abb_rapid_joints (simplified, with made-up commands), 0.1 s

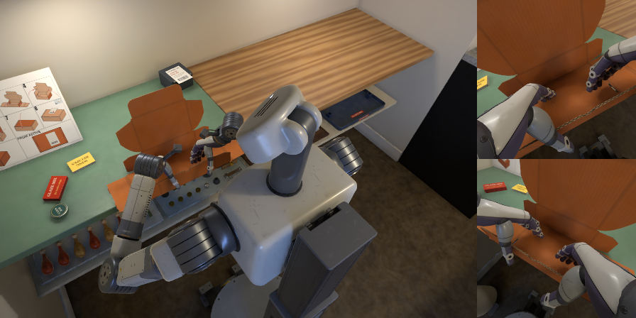R joints 27 13 -33 119 33 -99 53, 451 -1 904, -27 40 -88, 96 14 -24, 82, tips 15 -2 124, 21 95 126, 5 95 125, -13 96 122, -27 96 106. L joints 27 33 -33 119 40 -86 49, 484 106 882, -18 -32 -93, -98 10 16, 96, tips 15 11 123, 21 -104 125, 4 -106 125, -12 -106 122, -28 -103 103. Torso joints 683. Base. Camera -243 343 1873, 51 -38 -77, -57 -82 3
T_ROB_R: MoveAbsJ [27.1,13.1,-33.2,119.2,32.7,-98.9,52.8], v10, fine, tool0;
T_ROB_R: g_MoveTo 81.9;
T_ROB_R: Set_thumb [15.3,-1.8,124.4];
T_ROB_R: Set_index [20.9,95.2,125.7];
T_ROB_R: Set_middle [4.5,95.1,125.0];
T_ROB_R: Set_ring [-12.5,96.1,121.7];
T_ROB_R: Set_little [-27.5,96.0,106.4];
T_ROB_L: MoveAbsJ [27.2,32.5,-32.5,119.4,40.4,-86.2,49.5], v10, fine, tool0;
T_ROB_L: g_MoveTo 96.0;
T_ROB_L: Set_thumb [14.6,10.5,123.3];
T_ROB_L: Set_index [20.7,-104.3,124.7];
T_ROB_L: Set_middle [4.0,-106.3,125.4];
T_ROB_L: Set_ring [-12.0,-106.1,121.6];
T_ROB_L: Set_little [-27.5,-102.8,103.1];
Set_torso [683.3];
Set_base [0.0,0.0,0.0];

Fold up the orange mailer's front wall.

T_ROB_R: MoveAbsJ [28.6,12.7,-32.5,119.1,33.7,-100.6,53.1], v60, fine, tool0;
T_ROB_R: Set_thumb [15.1,-2.2,124.3];
T_ROB_R: Set_index [20.8,95.7,125.4];
T_ROB_R: Set_middle [4.5,95.6,124.8];
T_ROB_R: Set_ring [-12.4,96.3,121.2];
T_ROB_R: Set_little [-27.4,96.1,106.4];
T_ROB_L: MoveAbsJ [27.2,32.1,-32.6,117.2,41.9,-86.2,48.8], v100, fine, tool0;
T_ROB_L: Set_thumb [14.2,10.3,122.9];
T_ROB_L: Set_index [20.7,-105.4,124.5];
T_ROB_L: Set_middle [4.0,-105.9,125.3];
T_ROB_L: Set_ring [-17.0,-110.1,121.6];
T_ROB_L: Set_little [-27.9,-104.6,101.8];
Set_base [-0.1,0.0,0.0];
